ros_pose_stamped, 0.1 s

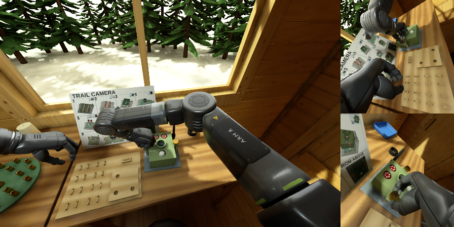R 439 21 86, 0 0 -100, 6 -100 0, 19, tips 16 28 124, 23 64 126, 6 61 126, -10 43 56, -22 42 51. L 378 289 171, 0 1 -100, -51 86 1, 13, tips 15 -33 125, 24 -61 126, 7 -61 126, -10 -41 66, -22 -39 59. Base. Camera 96 -17 563, 74 -17 -65, -22 -98 1
right_pose: {position: {x: 0.4390, y: 0.0213, z: 0.0863}, orientation: {x: 1.000, y: 0.031, z: -0.002, w: 0.001}}
right_gripper: {position: 0.0192}
right_thumb: {thumb_x: 0.0164, thumb_y: 0.0284, thumb_z: 0.1239}
right_index: {index_x: 0.0232, index_y: 0.0640, index_z: 0.1257}
right_middle: {middle_x: 0.0065, middle_y: 0.0611, middle_z: 0.1256}
right_ring: {ring_x: -0.0103, ring_y: 0.0430, ring_z: 0.0556}
right_little: {little_x: -0.0220, little_y: 0.0421, little_z: 0.0509}
left_pose: {position: {x: 0.3783, y: 0.2892, z: 0.1714}, orientation: {x: -0.262, y: 0.965, z: 0.003, w: 0.000}}
left_gripper: {position: 0.0129}
left_thumb: {thumb_x: 0.0150, thumb_y: -0.0329, thumb_z: 0.1247}
left_index: {index_x: 0.0242, index_y: -0.0608, index_z: 0.1257}
left_middle: {middle_x: 0.0066, middle_y: -0.0607, middle_z: 0.1257}
left_ring: {ring_x: -0.0100, ring_y: -0.0405, ring_z: 0.0661}
left_little: {little_x: -0.0217, little_y: -0.0394, little_z: 0.0592}
base: {forward: 0.0000, left: 0.0000, turn_left: 0.000}

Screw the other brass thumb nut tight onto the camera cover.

right_pose: {position: {x: 0.4398, y: 0.0235, z: 0.0863}, orientation: {x: 1.000, y: -0.008, z: -0.001, w: -0.003}}
right_gripper: {position: 0.0043}
right_thumb: {thumb_x: 0.0174, thumb_y: 0.0384, thumb_z: 0.1209}
right_index: {index_x: 0.0227, index_y: 0.0558, index_z: 0.1232}
right_middle: {middle_x: 0.0063, middle_y: 0.0549, middle_z: 0.1232}
right_ring: {ring_x: -0.0106, ring_y: 0.0433, ring_z: 0.0554}
right_little: {little_x: -0.0214, little_y: 0.0413, little_z: 0.0512}
left_pose: {position: {x: 0.3786, y: 0.2898, z: 0.1720}, orientation: {x: -0.263, y: 0.965, z: 0.002, w: 0.000}}
left_gripper: {position: 0.0122}
left_thumb: {thumb_x: 0.0151, thumb_y: -0.0330, thumb_z: 0.1247}
left_ring: {ring_x: -0.0101, ring_y: -0.0406, ring_z: 0.0656}
left_little: {little_x: -0.0215, little_y: -0.0394, little_z: 0.0592}
base: {forward: 0.0001, left: 0.0000, turn_left: 0.000}
